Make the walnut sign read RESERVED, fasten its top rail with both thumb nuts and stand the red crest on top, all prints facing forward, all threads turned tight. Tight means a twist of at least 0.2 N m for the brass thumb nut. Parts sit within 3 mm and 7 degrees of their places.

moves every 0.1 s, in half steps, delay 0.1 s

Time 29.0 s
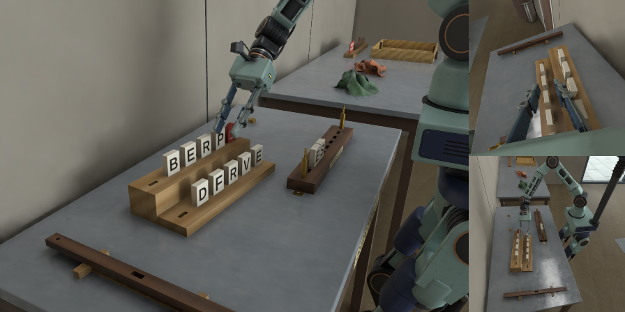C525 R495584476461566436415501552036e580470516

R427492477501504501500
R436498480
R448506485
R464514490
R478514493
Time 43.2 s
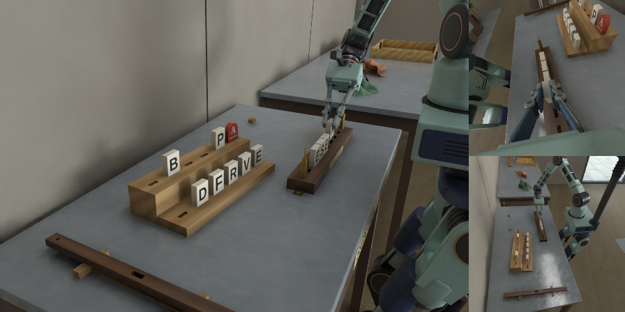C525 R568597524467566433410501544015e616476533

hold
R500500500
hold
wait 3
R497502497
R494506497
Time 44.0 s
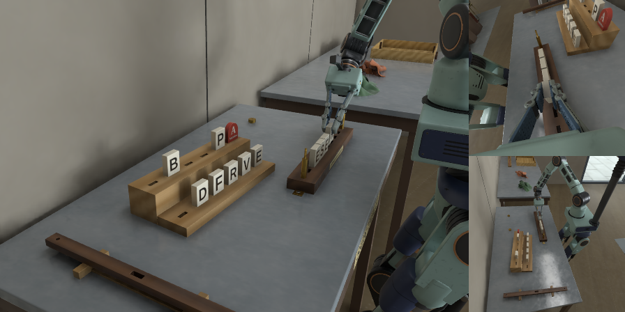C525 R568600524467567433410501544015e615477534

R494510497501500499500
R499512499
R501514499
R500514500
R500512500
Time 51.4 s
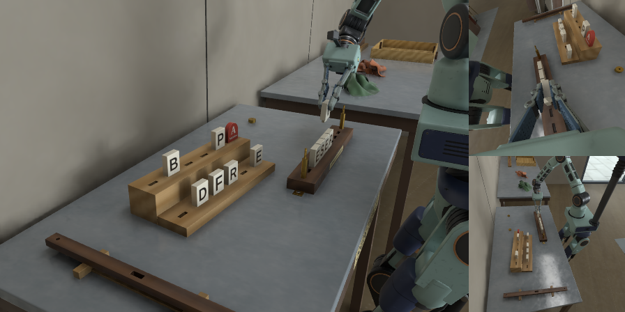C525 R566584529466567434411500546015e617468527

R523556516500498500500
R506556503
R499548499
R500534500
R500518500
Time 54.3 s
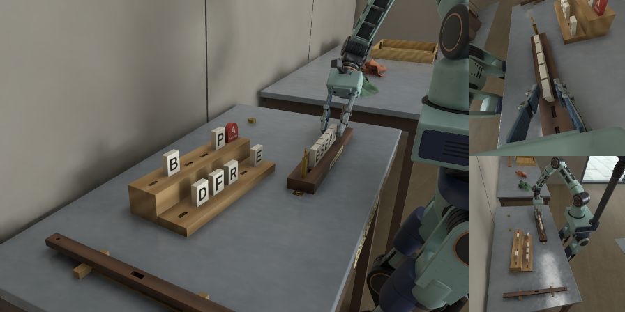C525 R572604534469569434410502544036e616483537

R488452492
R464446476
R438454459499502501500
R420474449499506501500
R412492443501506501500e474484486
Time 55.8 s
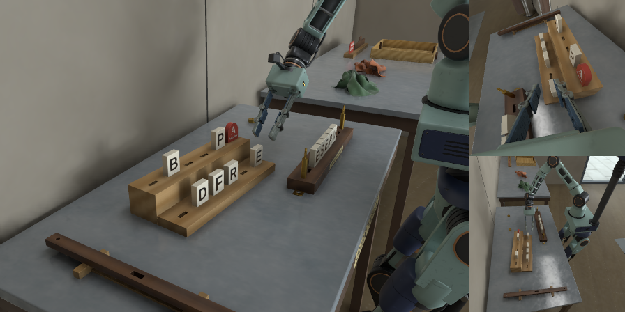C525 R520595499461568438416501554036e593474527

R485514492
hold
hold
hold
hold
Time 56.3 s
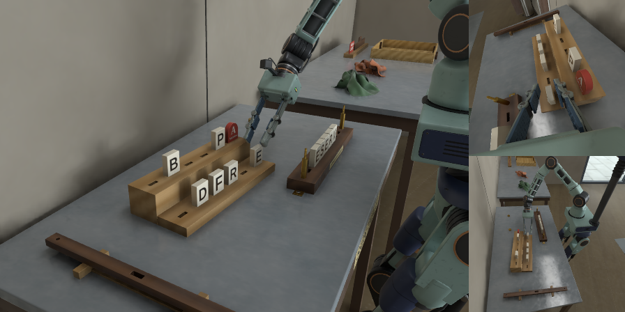C525 R516598497461568438416500554036e590477527

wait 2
R500520500499500501494
R500538500
R500540500
R499528499501500501500
R500516500
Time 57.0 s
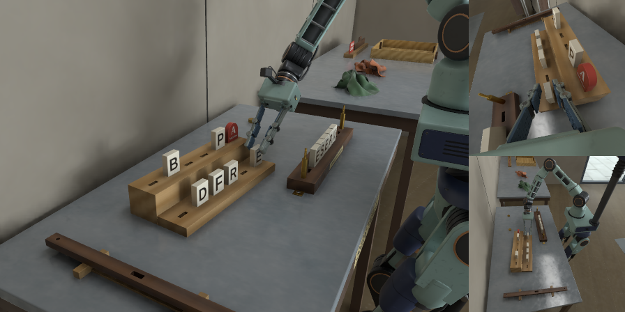C525 R516604497460567438416500554030e589482531

R500506500
R500500500
R500500500500500500470
R500500500
hold
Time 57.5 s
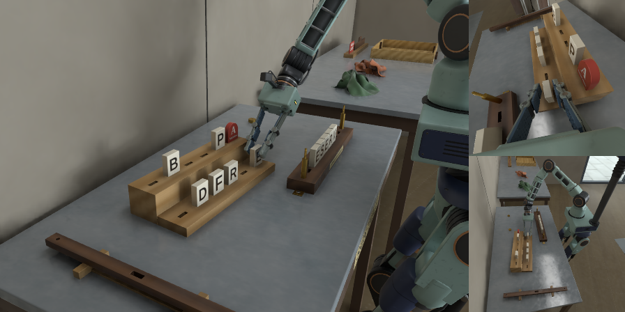C525 R516606496460567438416499554029e589484532

hold
hold
hold
R500496500
R500480500
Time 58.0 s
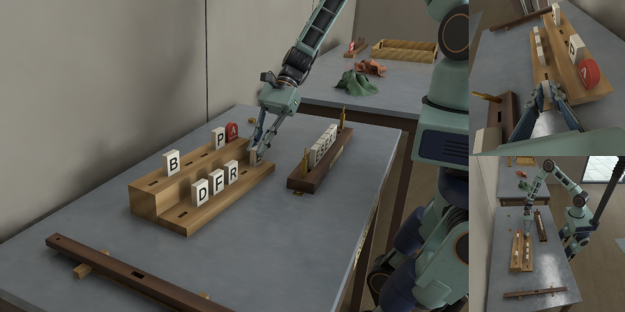C525 R516606496460567438416499554015e589484532

R500458500
R500438500
R503422503
R515414511499498499500
R530422524497496500500
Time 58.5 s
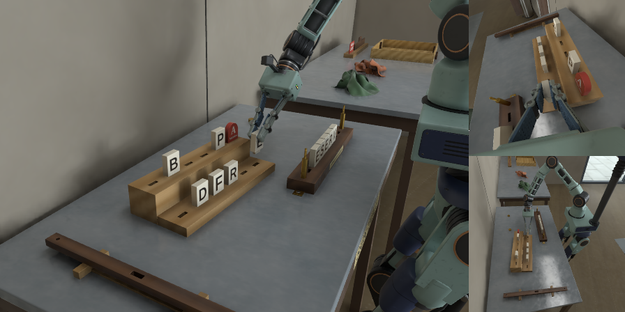C525 R516593497460568439416499554015e592473525

R554450543497496500500
R574480557499494501500e546488506
R582498563e546502517
R584502564499496499500e539506516
R584504564500496497500e536508516
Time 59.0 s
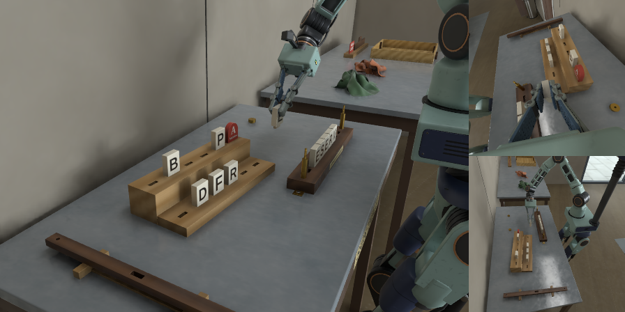C525 R531581509461567437414499551015e603465522

R584506564501494499500
R584506564500494500500
R583504560499496499500
R581504561499496499500
R581504561
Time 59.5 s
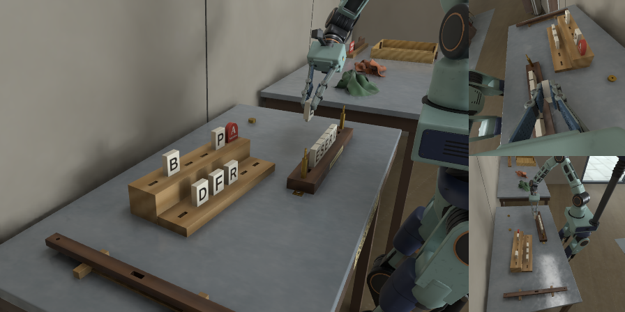C525 R555583527464567435412499548015e613468526

R580510560501496499500
R574518557501496499500
R556534543499496499500
R538548530
R522556515501498499500
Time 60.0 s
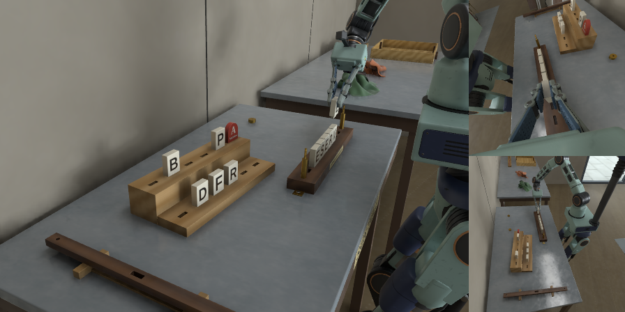C525 R575587542466567434411500545015e620475533

R507554505
R497544500e505528517
R497532500e505522512
R500516500
R500504500
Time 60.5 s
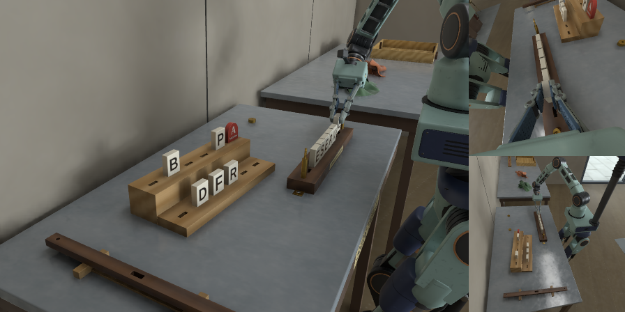C525 R577600544468568434410500544015e621485538

hold
hold
R500500500
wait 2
R497502497
R496506496499500499500
R496508496
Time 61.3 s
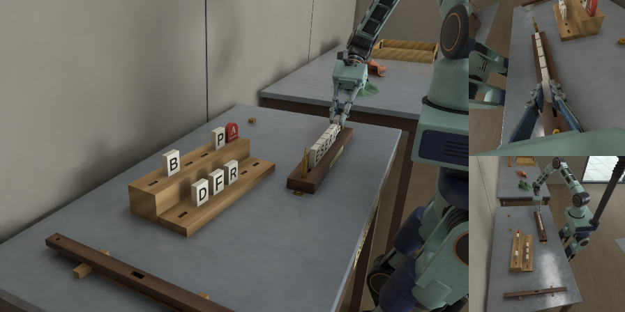C525 R577601544467568434410500544015e621485539

R499508499
R500510500
R500512500
R500512500
R500510500
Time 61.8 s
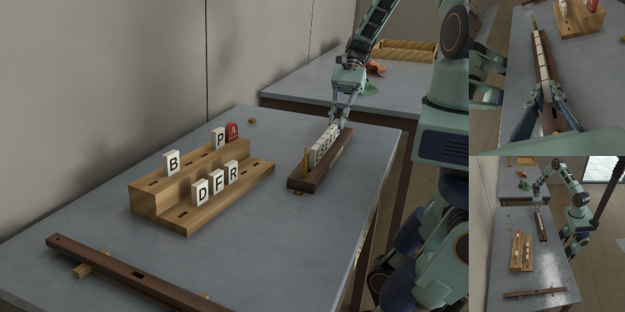C525 R577604543468568434410501544015e620487540

hold
hold
R500502500500502500521
hold
R500502500
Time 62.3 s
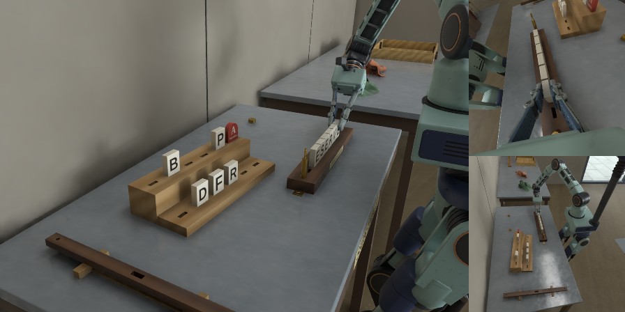C525 R577604544467567434411501545022e620488540

hold
hold
hold
R499486499
R496464496
R484450485
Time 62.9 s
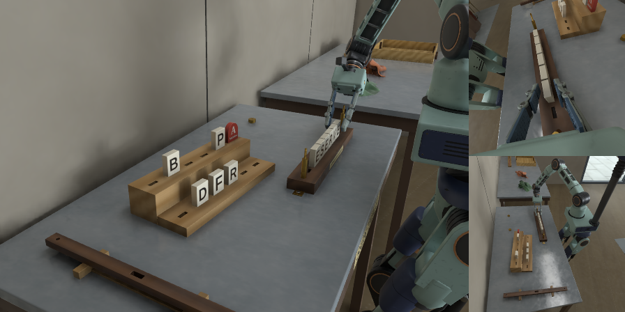C525 R577604543467567434411501545036e620487540

R464446467
R445458450500500500500
R432478438500502500500
R426492432500504500500
R426500432500504500500
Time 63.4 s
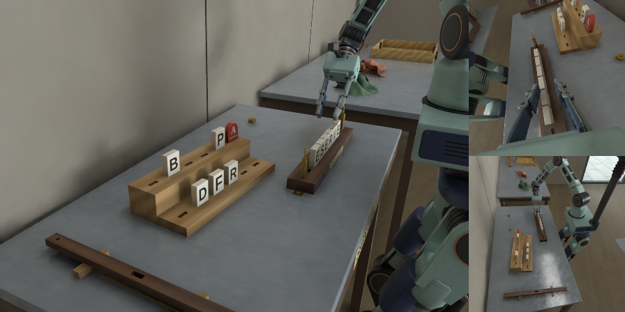C525 R565592533467568435411500545036e616475532

R426502432501504501500
R426502432e476490489
R425500431501504501500
R426502432
R426502432500504500500
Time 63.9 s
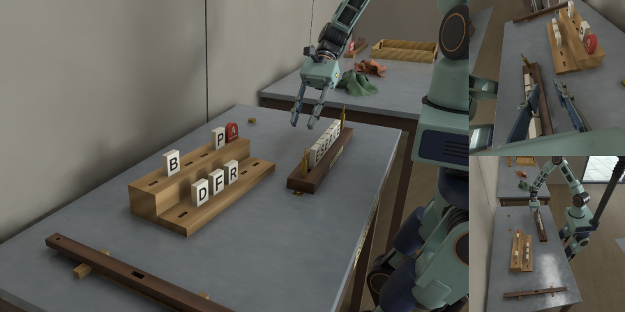C525 R545593514465568436413500549036e607471528

R426502432500504500500
R428502433501504501500
R425502431501504501500
R426502435501504501500
R428502433501504501500
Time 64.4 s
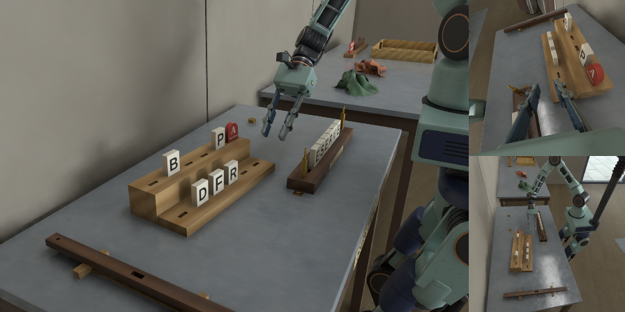C525 R525593494463569438414500551036e596471525

R432502435500504500500
R436502439
R441504448
R449506454500502503500
R460510466
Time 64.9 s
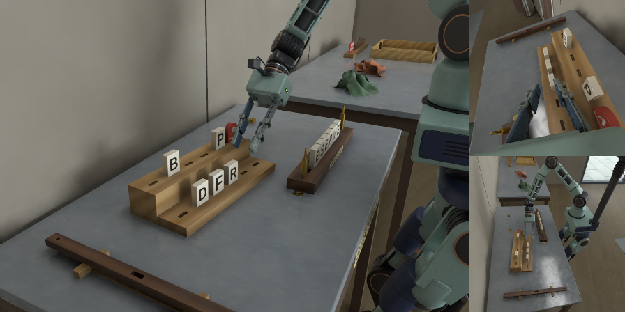C525 R507594477462569438415501553036e583473521

R471518475
R484518485
R495508494
hold
hold
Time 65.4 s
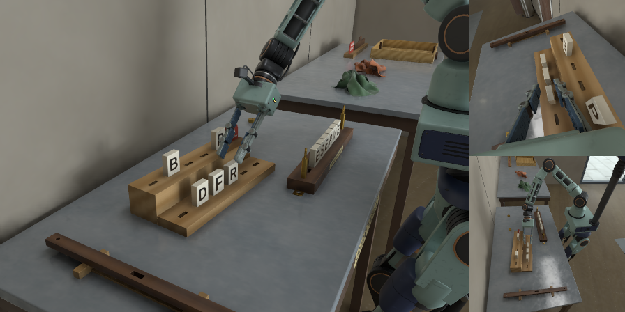C525 R500598471461569439416500554036e578478521

hold
hold
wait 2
R499514501501500499494
R499526501e495522515
R499530499500502500500e496528520
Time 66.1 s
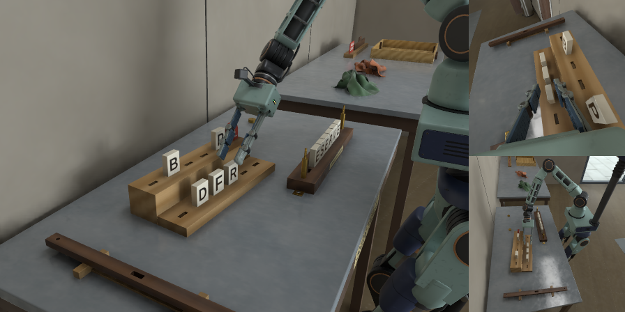C525 R500600471461569439416500554034e577478522

R500526500e495524513
R500524500e494520508
R499518501e495514507
Re498508504
hold
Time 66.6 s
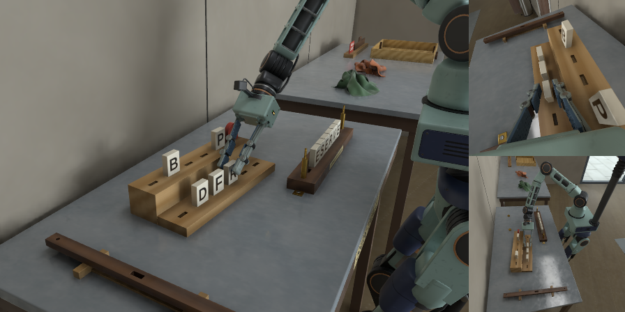C525 R499606471460569439416500554030e576485525

R500500500
R500500500500500500470
hold
hold
hold
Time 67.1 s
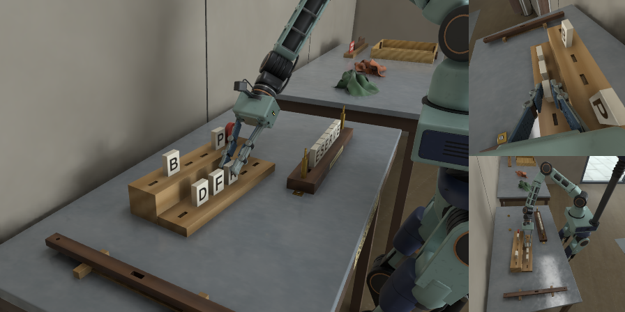C525 R500606471460569439416500554016e576485525

hold
hold
R500496500
R500480500
R500460500
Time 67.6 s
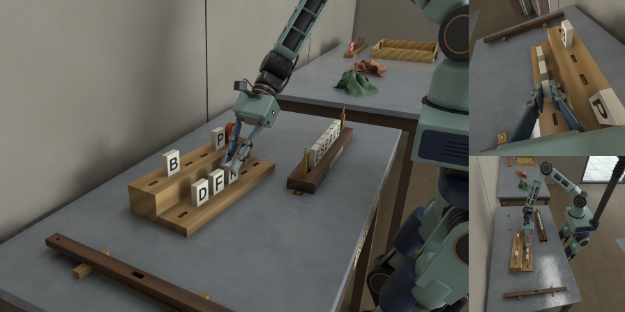C525 R500605471460569439416500554015e576485525

R500438500
R501422499500498500500
R508408503500496500500
R522412504499494499500
R553436513499494499500
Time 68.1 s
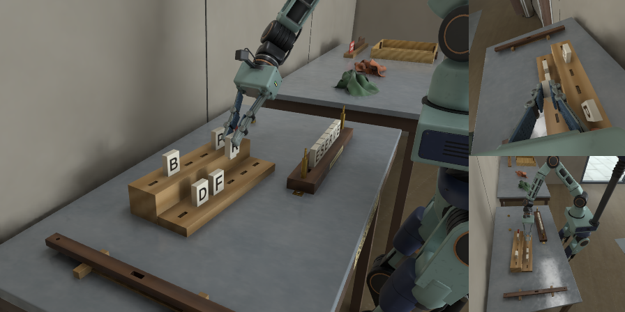C525 R501585472461570439415499553015e581469516

R584470520500494500500
R600492525499494501500
R600502525497494500500e558484509
R602506525499494499500e553486508
R602508525499494499500e549486503
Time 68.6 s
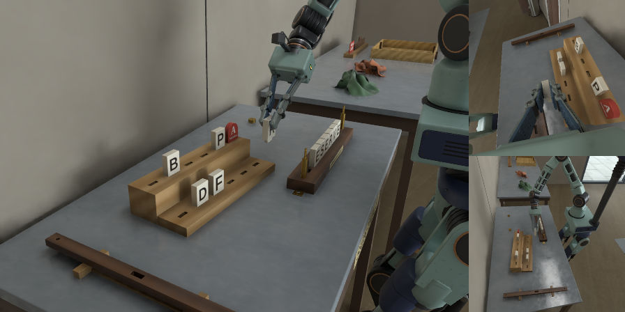C525 R524579478464569437413499549015e597458512

R600514522499494499500e544494506
R590526520500494497500
R563544515500494497500
R536562510
R515564505500496500500
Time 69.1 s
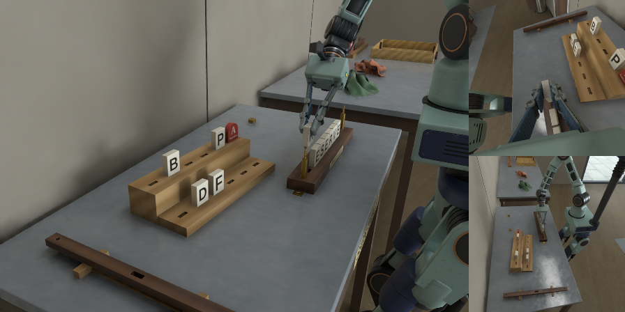C525 R547587483467569436411500546015e608459516

R504558502
R500546500
R500534500501500499500
R500518500
hold
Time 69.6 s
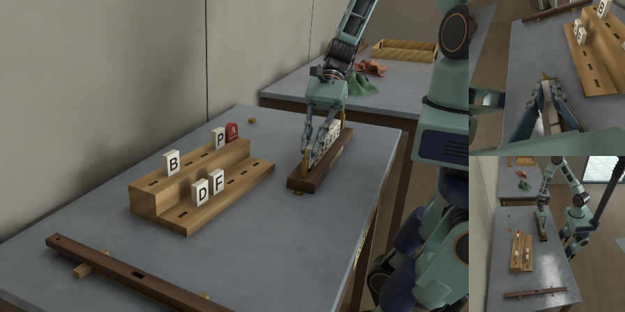C525 R548600484468569435410500544015e605470527

hold
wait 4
R503502503499502499500
R503506506
R501508504
R501510501
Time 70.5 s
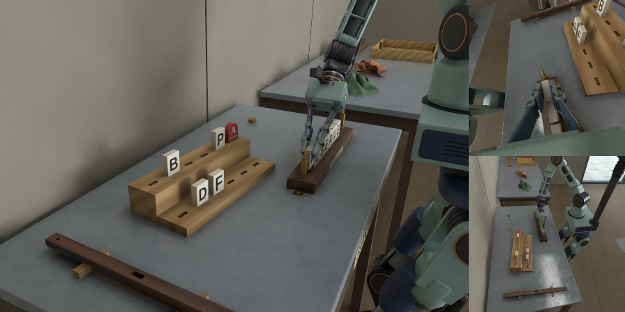C525 R548600484468569435411501545015e605471528

R500512500
R500514500
R500514500
R500510500
hold
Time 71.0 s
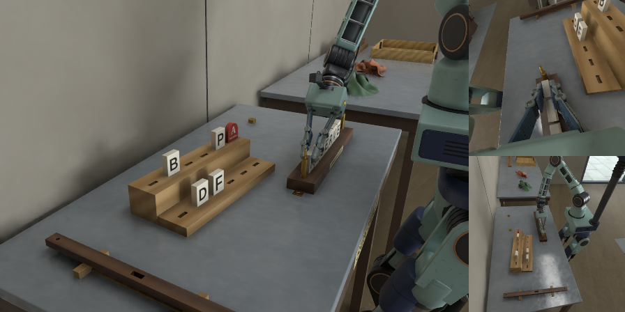C525 R548604484468569435411501545015e604474530

hold
R500502500500500500521
hold
hold
hold
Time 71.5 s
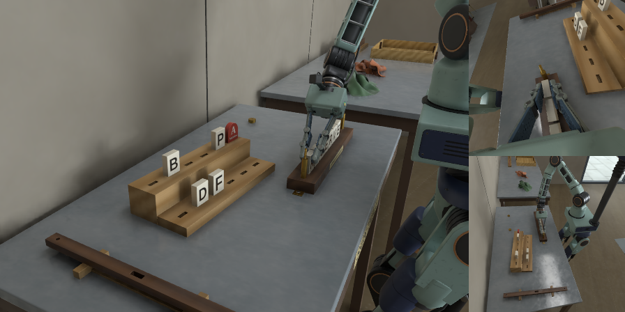C525 R548604484468569435411501545023e604475530

hold
hold
R500488500
R500464500
R493442495500502500500
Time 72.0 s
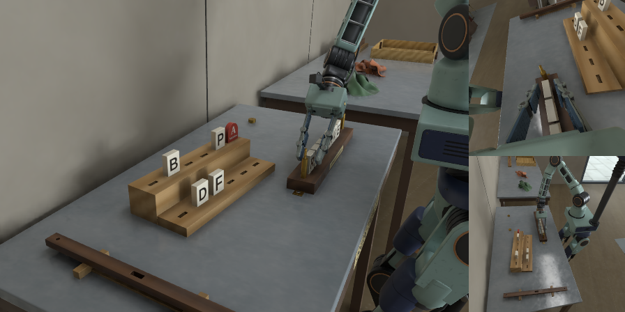C525 R548603484468569435411501545036e604474530

R478430488
R456438476499502499500
R432460459497502500500e480482475
R417480451497504503500e469504496
R413494450497506503500e457516504
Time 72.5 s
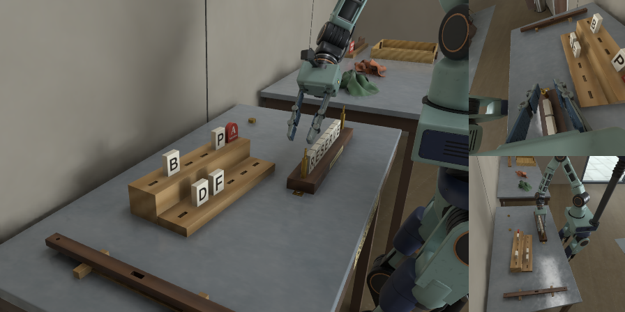C525 R539588479467569436411501546036e602462518

R410502450497506503500
R411506451
R413504450500506503500
R411504448498506504500
R413504450498506504500
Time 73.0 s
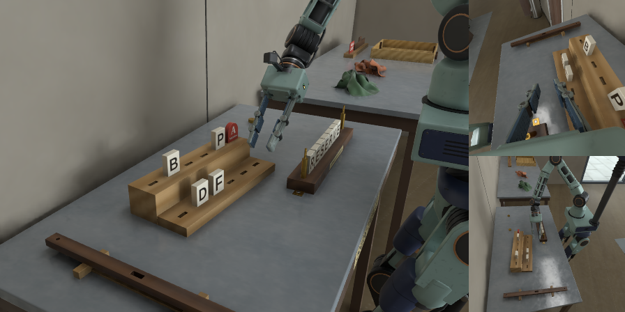C525 R515588464464567436413501550036e588467518

R411506451498506504500
R417506454
R425508457499504501500
R436516464500506503500
R449528471
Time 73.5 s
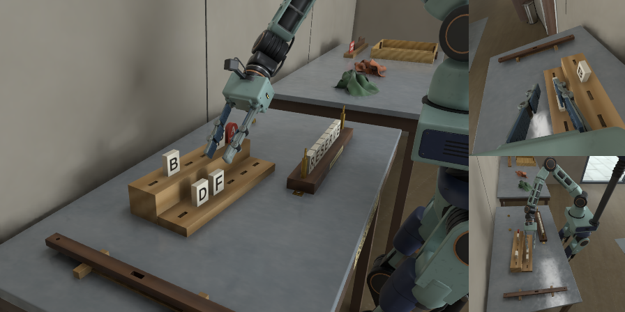C525 R492589451461566436415501553036e572475515

R464534482
R481538491
R492530497
R497514500
R500502500500500500500
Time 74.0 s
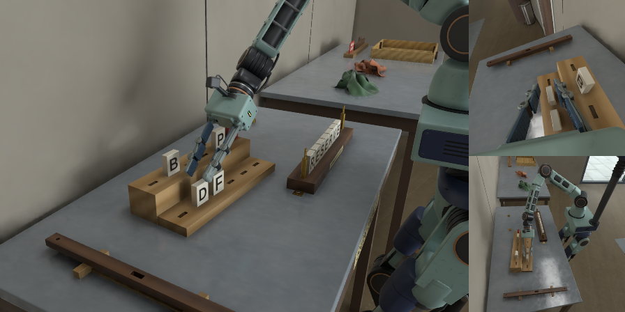C525 R484597446459565436416500554036e564485516

hold
hold
hold
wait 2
R500520500500500500494
R499536501
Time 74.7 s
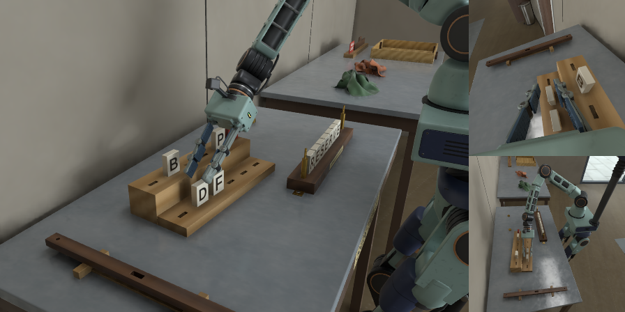C525 R484598446459565436416500554036e564485516

R499540501
R500530500
R500516500
hold
hold
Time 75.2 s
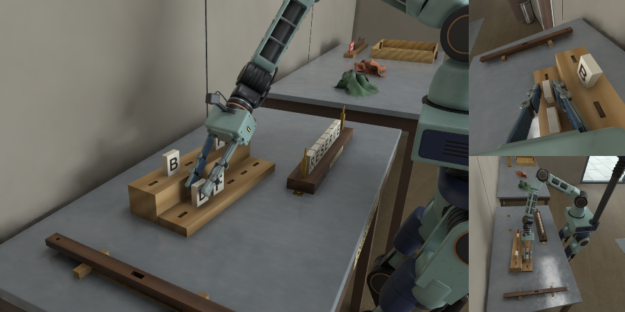C525 R483606446459565436416500554030e562493519

R500498500501500501470
hold
hold
hold
hold
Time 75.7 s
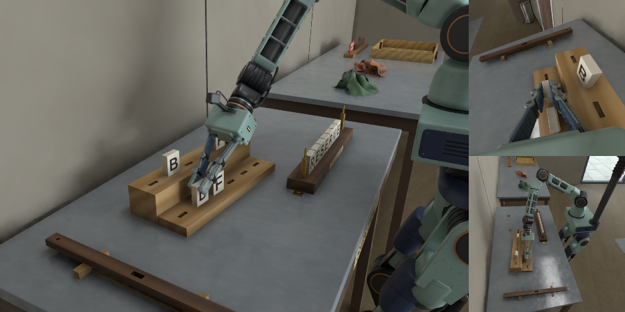C525 R483606446458565437416499554015e562493519

hold
R500498500
R500480500
R500460500
R500438500
R503422500
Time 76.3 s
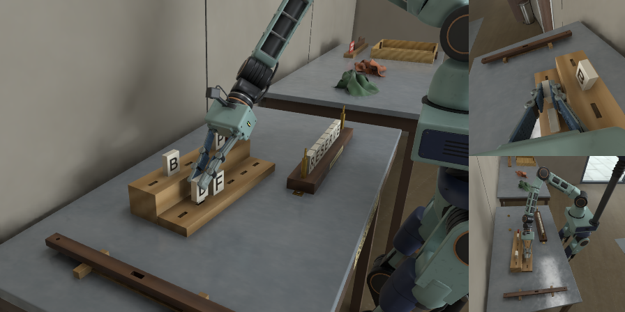C525 R483601446458565437416499555015e563489518

R512414513
R526420528499498499500
R543448550
R562478568e559472519
R571496576497496500500e558486531
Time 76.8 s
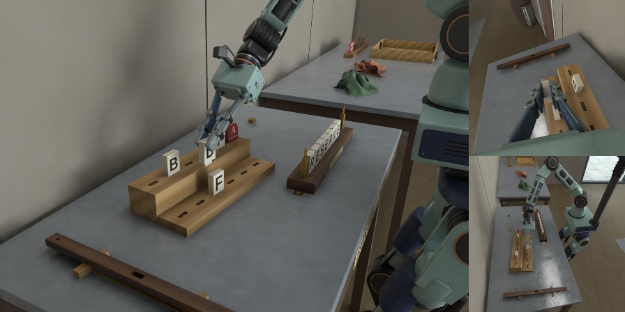C525 R489581452459566437416499554015e574469510

R572500578e553488525
R569504575500496500500e549488520
R571504576501496499500e547490516
R571504576e543492514
R572504578499496499500
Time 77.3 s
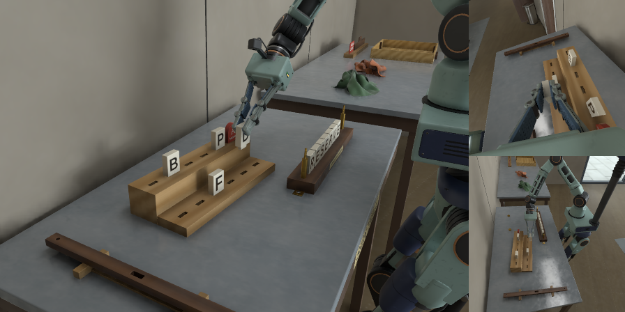C525 R508581473460565436415499552015e589465517

R572502578
R572504578
R569504575501496499500
R569502575
R571502576500496500500
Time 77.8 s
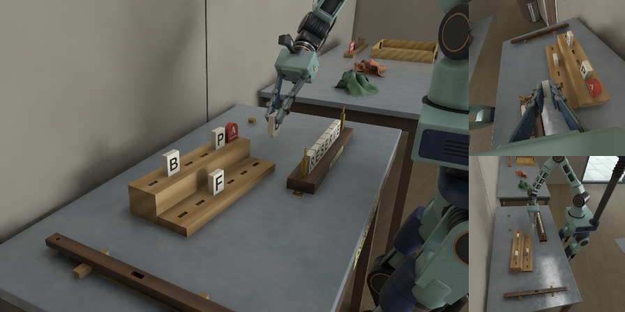C525 R528582494462565435414499550015e601464520

R571502576
R572504578499496499500
R571504576e532516520
R571504576e533518521
R569502575500498500500e530518521
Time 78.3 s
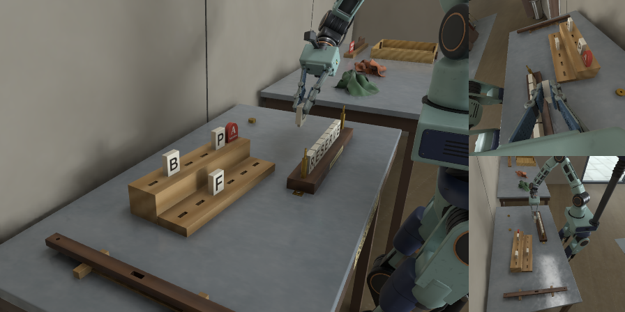C525 R547582516463565433412500548015e610466525

R569502575501496499500e527522521
R569502575
R568502573500498500500
R569504575500498500500
R568508573499498499500
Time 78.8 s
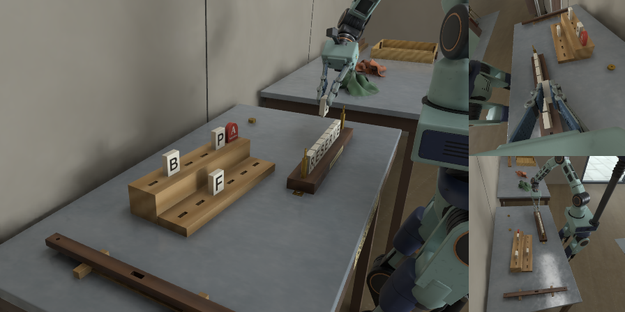C525 R567582537465565433411499546015e618472530

R562516568499496499500
R550532554
R534550537
R516556518
R501552504
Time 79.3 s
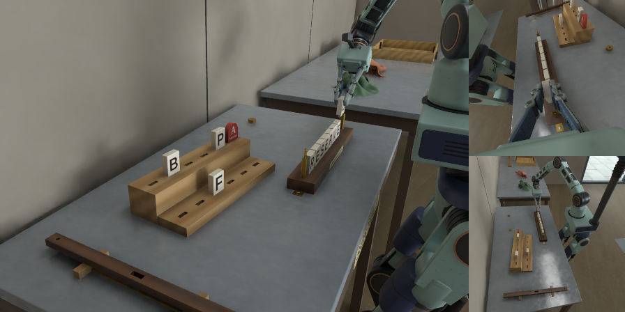C525 R582590554466565432410500544015e623485539

R497544500
R499534499
R500518500
R500504500
R500500500
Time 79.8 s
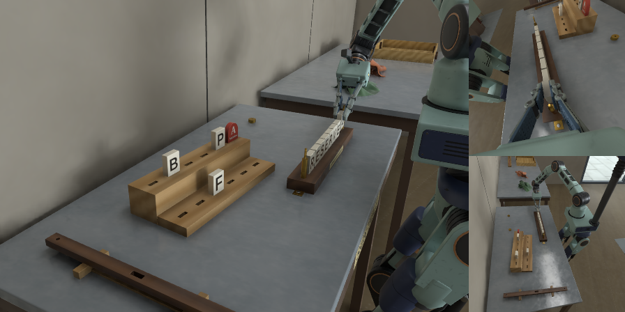C525 R582600554466565432410500544015e622492542

hold
hold
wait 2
R497502497
R496504496503502500500
R497508497
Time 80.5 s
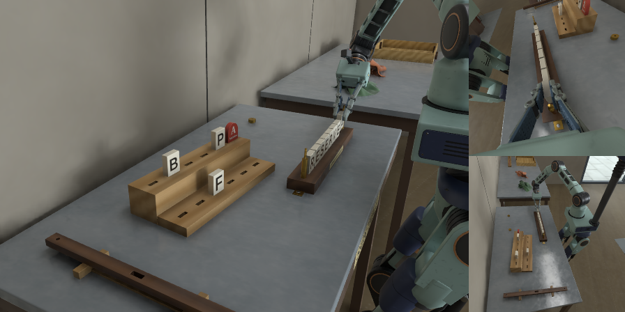C525 R582600554466565432410500545015e622492542

R500510500
R500514500
R500514500
R500512500
R500510500
